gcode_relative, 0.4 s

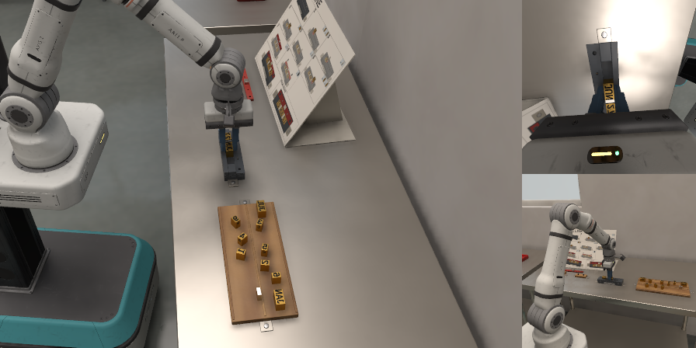R 545 -22 45, 0 0 -100, -98 -21 0, 17. Base. Camera 663 -1051 955, -3 72 -70, 100 6 3

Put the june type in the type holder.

G91 G1 X0.3 Y0.1 Z-1.3 A0.0 B-0.1 C0.0 S32.3
